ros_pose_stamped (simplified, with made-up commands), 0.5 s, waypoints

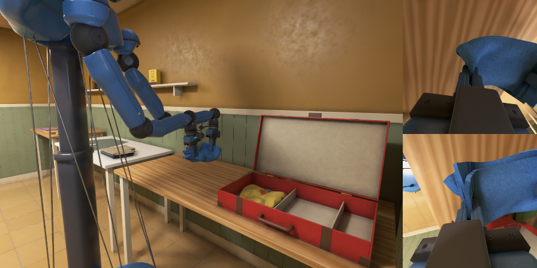R 431 209 999, 13 16 -98, 64 74 21, 10. L 545 338 1002, -7 -13 -99, -66 -74 14, 9. Base. Camera 406 -973 1308, 5 99 -16, 100 -5 0
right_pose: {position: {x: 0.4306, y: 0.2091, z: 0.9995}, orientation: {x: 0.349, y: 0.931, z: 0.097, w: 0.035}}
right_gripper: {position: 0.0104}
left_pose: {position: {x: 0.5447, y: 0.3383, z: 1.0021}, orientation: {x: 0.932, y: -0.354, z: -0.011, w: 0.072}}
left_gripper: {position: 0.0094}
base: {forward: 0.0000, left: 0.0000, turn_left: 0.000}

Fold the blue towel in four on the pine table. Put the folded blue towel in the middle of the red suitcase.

right_pose: {position: {x: 0.4310, y: 0.2087, z: 0.9988}, orientation: {x: 0.351, y: 0.931, z: 0.097, w: 0.033}}
right_gripper: {position: 0.0062}
left_pose: {position: {x: 0.5450, y: 0.3383, z: 1.0017}, orientation: {x: 0.932, y: -0.355, z: -0.011, w: 0.075}}
left_gripper: {position: 0.0058}
base: {forward: 0.0821, left: -0.0739, turn_left: -0.008}
